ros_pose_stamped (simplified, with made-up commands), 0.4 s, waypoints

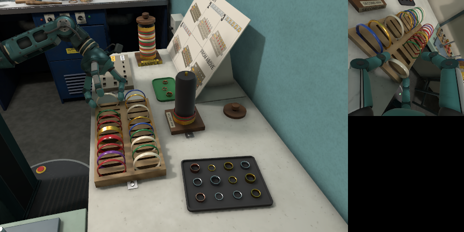R 386 -72 883, 21 -80 -56, -87 -42 27, 79, tips 0 -49 152, 41 24 153, -41 24 153. Base. Camera 536 -700 1325, 7 76 -64, 100 -8 1
pose: {position: {x: 0.3857, y: -0.0725, z: 0.8831}, orientation: {x: 0.780, y: -0.417, z: 0.319, w: 0.341}}
gripper: {position: 0.0792}
thumb: {thumb_x: 0.0000, thumb_y: -0.0486, thumb_z: 0.1524}
index: {index_x: 0.0410, index_y: 0.0237, index_z: 0.1525}
middle: {middle_x: -0.0413, middle_y: 0.0239, middle_z: 0.1526}
base: {forward: 0.0000, left: 0.0000, turn_left: 0.000}

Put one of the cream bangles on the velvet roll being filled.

pose: {position: {x: 0.3857, y: -0.0727, z: 0.8830}, orientation: {x: 0.781, y: -0.418, z: 0.317, w: 0.339}}
gripper: {position: 0.0614}
thumb: {thumb_x: 0.0000, thumb_y: -0.0366, thumb_z: 0.1524}
index: {index_x: 0.0310, index_y: 0.0177, index_z: 0.1525}
middle: {middle_x: -0.0313, middle_y: 0.0179, middle_z: 0.1526}
